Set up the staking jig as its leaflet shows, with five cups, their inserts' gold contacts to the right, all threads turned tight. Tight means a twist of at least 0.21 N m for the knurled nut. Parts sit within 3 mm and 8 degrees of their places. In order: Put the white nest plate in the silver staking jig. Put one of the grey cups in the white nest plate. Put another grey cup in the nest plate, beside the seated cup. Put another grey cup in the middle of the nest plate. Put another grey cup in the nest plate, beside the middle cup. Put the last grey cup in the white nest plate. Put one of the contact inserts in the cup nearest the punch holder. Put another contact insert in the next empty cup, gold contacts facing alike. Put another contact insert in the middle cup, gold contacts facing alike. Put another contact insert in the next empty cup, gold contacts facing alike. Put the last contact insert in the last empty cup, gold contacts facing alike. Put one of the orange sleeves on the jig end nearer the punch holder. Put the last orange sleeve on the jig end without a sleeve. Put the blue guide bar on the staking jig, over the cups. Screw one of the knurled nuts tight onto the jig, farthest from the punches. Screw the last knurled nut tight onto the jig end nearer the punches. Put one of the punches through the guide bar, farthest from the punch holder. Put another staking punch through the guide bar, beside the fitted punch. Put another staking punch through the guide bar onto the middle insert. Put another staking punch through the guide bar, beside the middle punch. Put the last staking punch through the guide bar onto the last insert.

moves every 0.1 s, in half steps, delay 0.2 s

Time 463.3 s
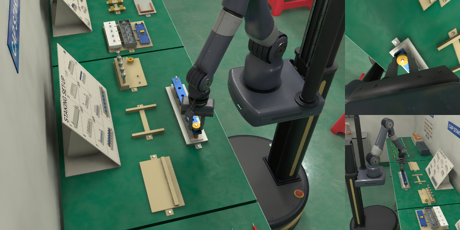C546 R527769494500600500404500529027e557635520

R501498503498610499500
R501498503498610499500
R501498503498608499500
R501498503497608501500
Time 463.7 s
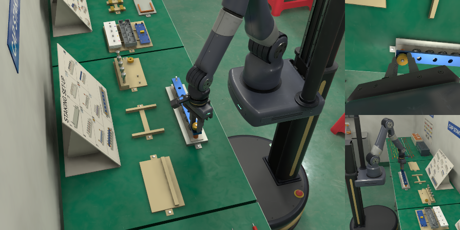C546 R526769494500600501457500590027e557636520

R501498503497610501500
R501498503498608499500
R501498503498610499500
R501498503497610501500
